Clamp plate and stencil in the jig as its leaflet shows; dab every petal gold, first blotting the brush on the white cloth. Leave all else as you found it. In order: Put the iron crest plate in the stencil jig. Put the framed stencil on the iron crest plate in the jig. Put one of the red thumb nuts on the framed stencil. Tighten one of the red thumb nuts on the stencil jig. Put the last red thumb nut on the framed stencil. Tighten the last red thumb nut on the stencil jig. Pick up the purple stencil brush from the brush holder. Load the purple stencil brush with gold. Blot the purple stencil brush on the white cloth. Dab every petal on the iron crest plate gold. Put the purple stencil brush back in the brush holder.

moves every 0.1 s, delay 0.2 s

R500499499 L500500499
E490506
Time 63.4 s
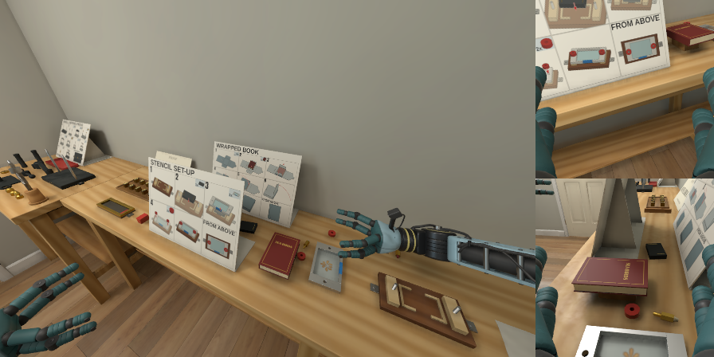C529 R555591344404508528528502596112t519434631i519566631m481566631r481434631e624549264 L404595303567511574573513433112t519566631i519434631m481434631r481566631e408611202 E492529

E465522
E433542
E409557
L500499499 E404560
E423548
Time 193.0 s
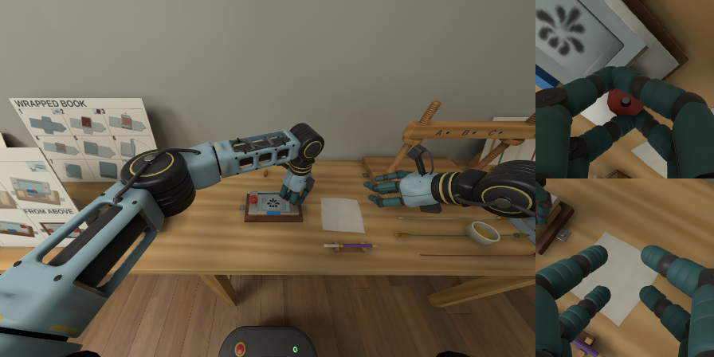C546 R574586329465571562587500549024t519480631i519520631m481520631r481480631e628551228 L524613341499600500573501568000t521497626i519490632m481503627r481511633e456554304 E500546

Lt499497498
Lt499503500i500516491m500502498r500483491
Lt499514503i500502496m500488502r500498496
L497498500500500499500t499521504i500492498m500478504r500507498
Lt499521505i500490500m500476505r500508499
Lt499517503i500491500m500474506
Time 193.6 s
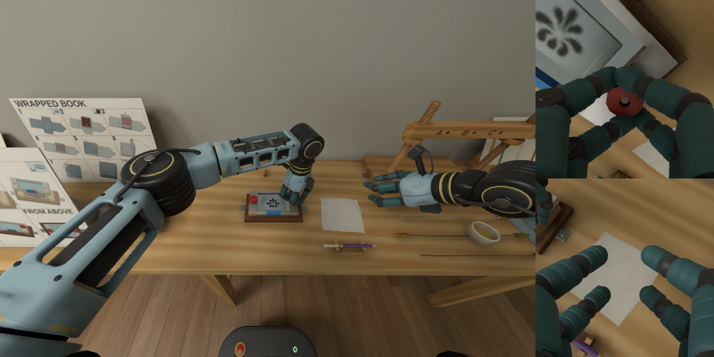C546 R574587329465571562587500549024t519480631i519520631m481520631r481480631e628551228 L524613341499600500574500567000t521503627i519489631m481502626r481513632e456554304 E500546

Lt498506501m500480503
L499499499t499501500i500498500m500493501
Lt499498500m500501500
Lm500505500
L499497499
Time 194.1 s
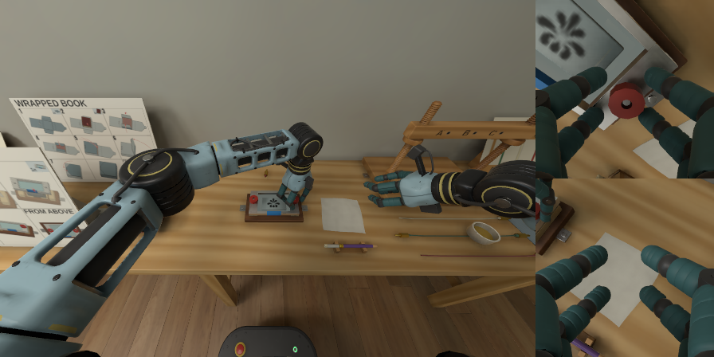C546 R574586329465571562587500549024t519480631i519520631m481520631r481480631e629551228 L523612341500600500574500567026t519522631i519479631m481475631r481520631e456554304 E500546

L499490499
L496479498501499500500
L486467497502496497500
L472459494503492495500
L451463492504486491500
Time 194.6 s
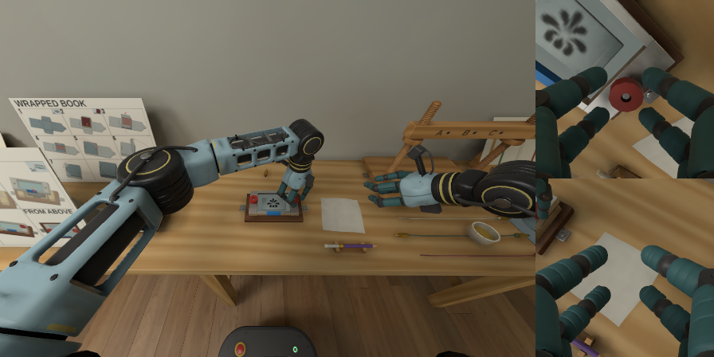C546 R574587329465571562587500549024t519480631i519520631m481520631r481480631e629551228 L523609341500600501574500567025t518520631i519479631m481480631r481520631e456553304 E500546

L434471489505481487500e410492496
L422481487506477485500
L417486485506475484500
L415488484506475484500
L415489484506475484500
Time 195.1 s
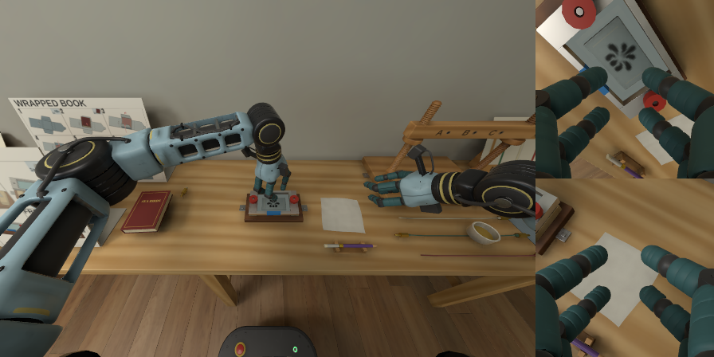C546 R574586329465571562587500549024t519480631i519520631m481520631r481480631e629551227 L504597339513599509558485580025t518520631i519479631m481480631r481520631e430549305 E500546

L415490484506475484500
L415491484507475484500e419504425
L415491484507475484500
L415491484507475484500
L415491484506474483500
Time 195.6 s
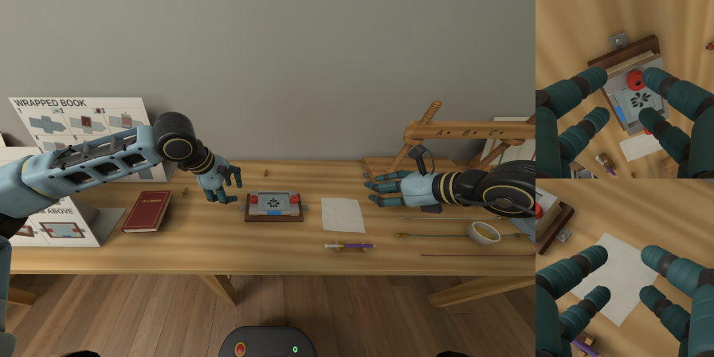C546 R574586329465571562587500549024t519480631i519520631m481520631r481480631e629551227 L473593334528593525524468592025t518520631i519479631m481480631r481520631e394551286 E500546

L416491484507474483500
L416491484507474484500
L417490485507475484500
L420490486507476485500e500491411
L426491487507477486500e507495422
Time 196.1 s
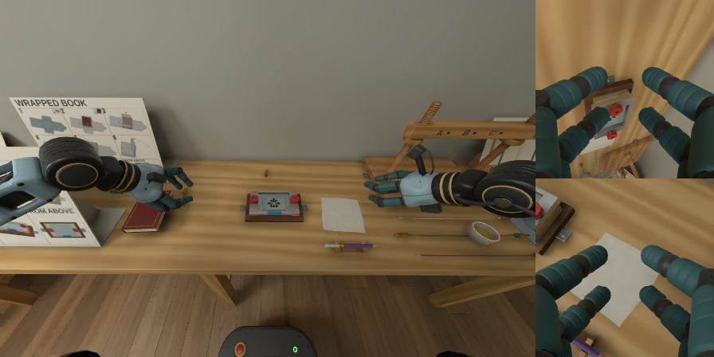C546 R574586329465571562587500549024t519480631i519520631m481520631r481480631e629551228 L442590329536582544485458590025t518520631i519479631m481480631r481520631e375550249 E500546

L439493489506481488500
L454494491504486491500
L471496494502491494500
hold
hold
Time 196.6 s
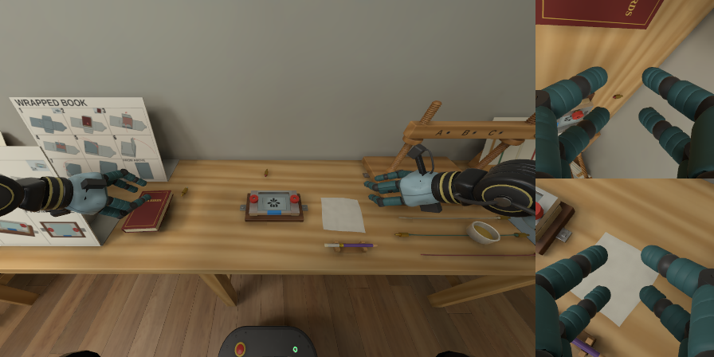C546 R574586330465571562587499549024t519480631i519520631m481520631r481480631e629551228 L418586326536572559456457579025t518520631i519479631m481480631r481520631e376548221 E500546

hold
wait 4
L502500499
hold
hold
hold
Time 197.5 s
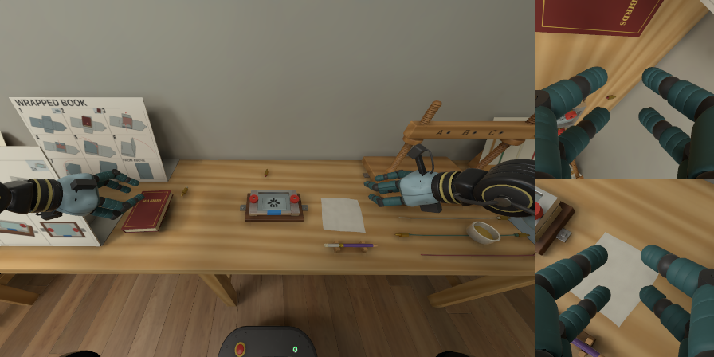C546 R574586330466571562587499549024t519480631i519520631m481520631r481480631e629551228 L415586325536571561453458577025t518520631i519479631m481480631r481520631e377548218 E500546

hold
B500499500
B498492500
B495478500
B491462500
B489450501
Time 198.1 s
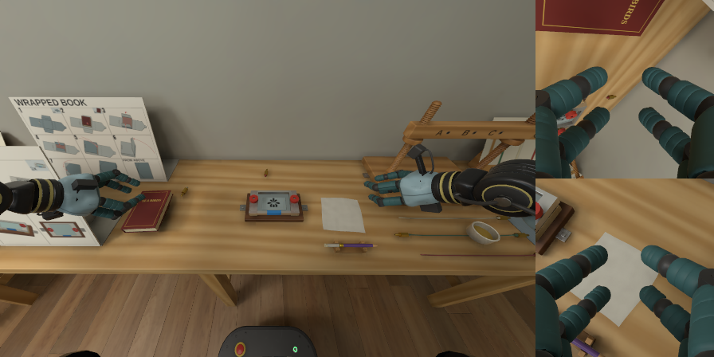C546 R574586330466571562587499549024t519480631i519520631m481520631r481480631e630551228 L416586325536571561453458577025t518520631i519479631m481480631r481520631e378548218 E500546

B487443501
B487442501
B488446500
B490456500
B493469500
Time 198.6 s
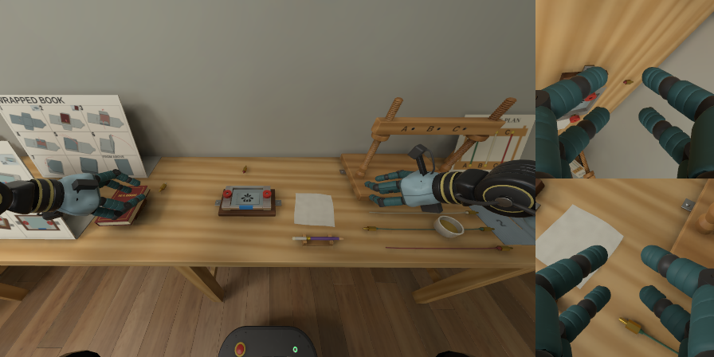C546 R574586330465571562587500549024t519480631i519520631m481520631r481480631e628551228 L415586325536571561453457577025t518520631i519479631m481480631r481520631e376548218 E500546

B497485500
hold
hold
hold
hold
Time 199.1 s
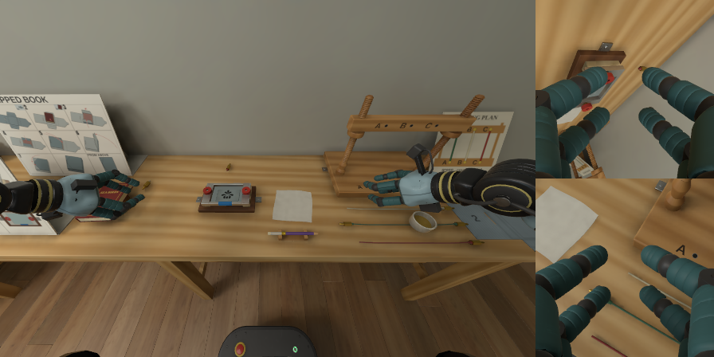C546 R573586330465571562587500549024t519480631i519520631m481520631r481480631e628551229 L415586325535571561453457577025t518520631i519479631m481480631r481520631e376548218 E500546

hold
hold
hold
hold
R495498505498503499500
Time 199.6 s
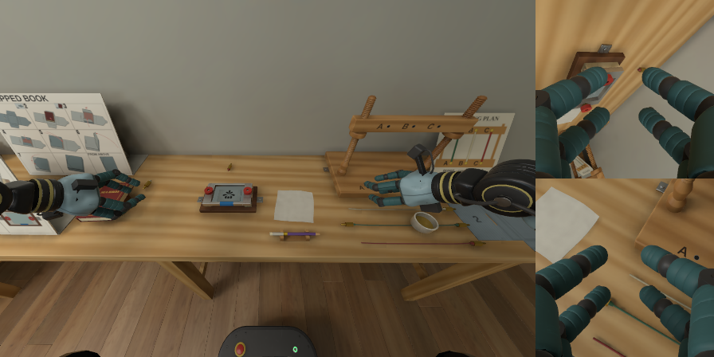C546 R574586330465571562587500549024t519480631i519520631m481520631r481480631e629551228 L415586325536571561453458577025t518520631i519479631m481480631r481520631e377548218 E500546

R490497511496507498500
R481500516491513496500
R472503517486520494500
R461506509479529493500
R453507497474537493500
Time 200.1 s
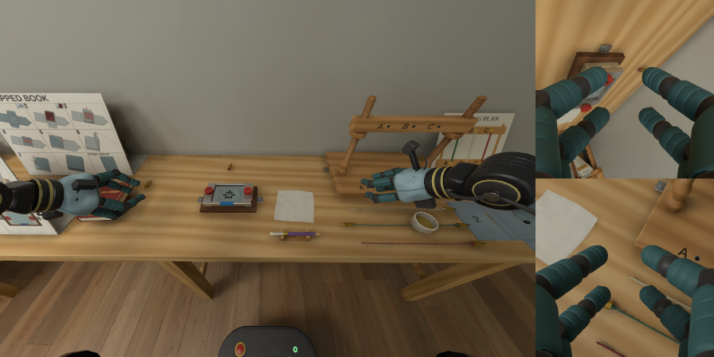C546 R571586333472575560590500543024t519480631i519520631m481520631r481480631e630550240 L415586325536571561453457577025t518520631i519479631m481480631r481520631e377548218 E500546

R451507480470543495500
R454507468467547497500e461486585
R459508466465548501500
R463509471464549505500
R465510479464548510500
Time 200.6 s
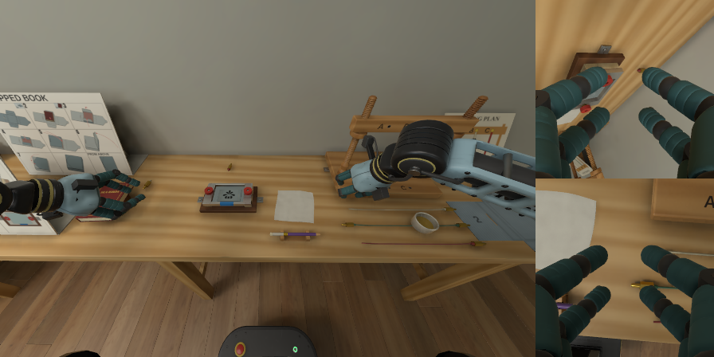C546 R557589330497592539600502501024t519480631i519520631m481520631r481480631e622547268 L416586325536571561453458577025t518520631i519479631m481480631r481520631e377548217 E500546

R466511485465549515500
R466512488468548521500
R467512489471549525500
R467514489475549528500
R467515489478549531500e516520481
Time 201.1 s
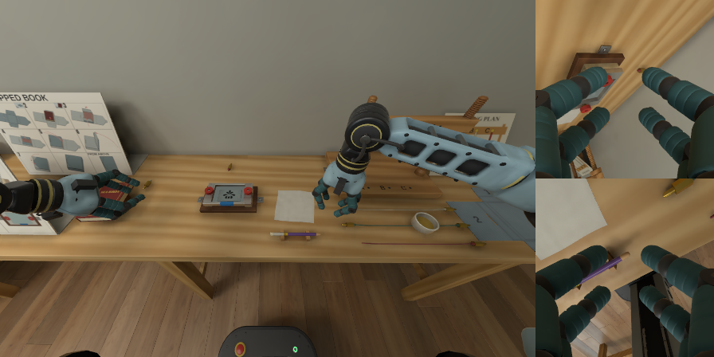C546 R543594321495600494581501441024t519480631i519520631m481520631r481480631e611547284 L416586325536571561453458577025t518520631i519479631m481480631r481520631e377548217 E500546

R467518489483547532500e523521471
R467521489487545533500e526518465
R470525489492540530500e524519464
R475527490495533526500
R483527492498523518500
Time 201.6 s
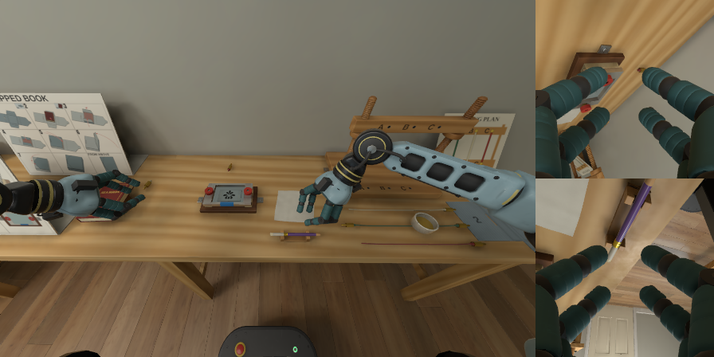C546 R529600317451586485530500405024t519480631i519520631m481520631r481480631e616555278 L415586325536571561453458577025t518520631i519479631m481480631r481520631e377548217 E500546

R491526495500514511500
R496519497
hold
hold
hold
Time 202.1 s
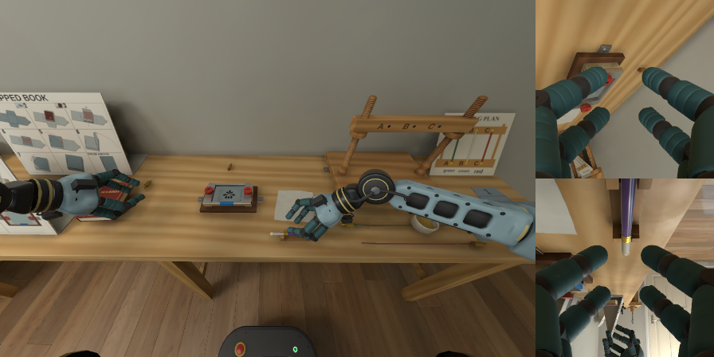C546 R521609315430572500500499400024t519480631i519520631m481520631r481480631e620560270 L415586325536571561453458577025t518520631i519479631m481480631r481520631e377548218 E500546

hold
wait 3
R502500499
hold
hold
hold
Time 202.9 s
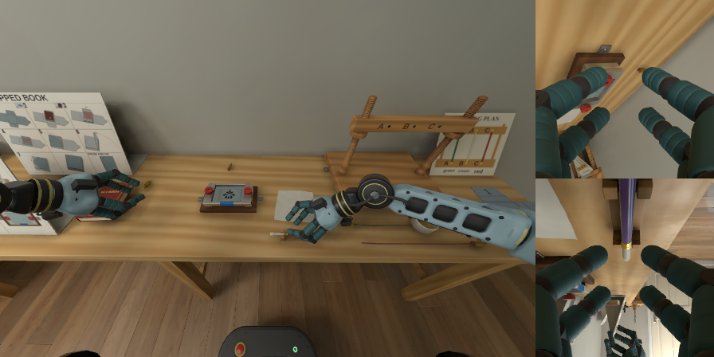C546 R521610315430571501499500400024t519480631i519520631m481520631r481480631e621561269 L415586325536571561453458577025t518520631i519479631m481480631r481520631e377548218 E500546

hold
R498505498500500501500
R497510497
R497515497
R499516498
R500512499
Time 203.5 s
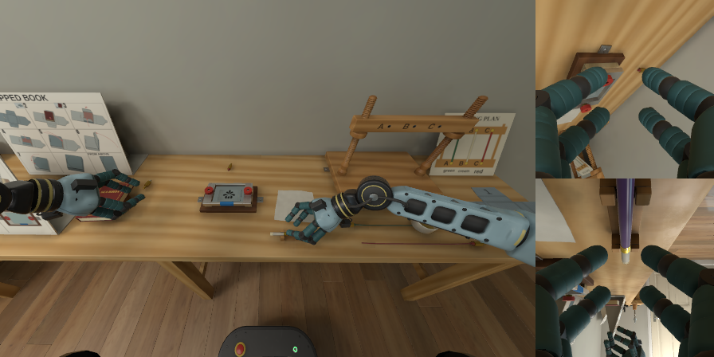C546 R521612315429571500499500400024t519480631i519520631m481520631r481480631e621561269 L415586325536571561453458577025t518520631i519479631m481480631r481520631e377548218 E500546

hold
hold
hold
hold
R500500499t500506500i500495500m500495500r500505500
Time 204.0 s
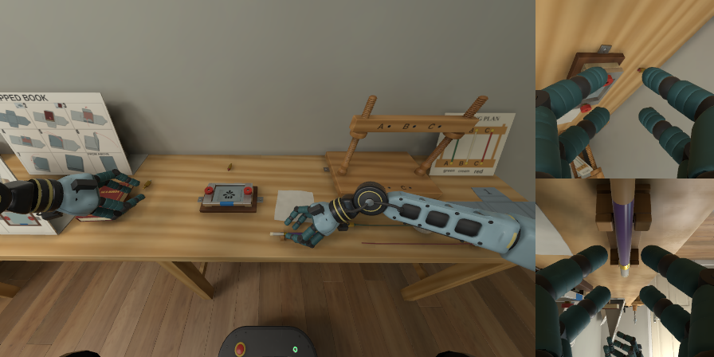C546 R521616315429570501499500400024t519480631i519520631m481520631r481480631e620563270 L415586325536571561453458577025t518520631i519479631m481480631r481520631e377548218 E500546

R500501499
Rt500506500m500495500r500505500
Rt500506500i500495500m500495500r500505500
Rt500506500i500495500m500495500r500505500
Rt500506500m500495500r500505500
Ri500495500m500495500r500505500
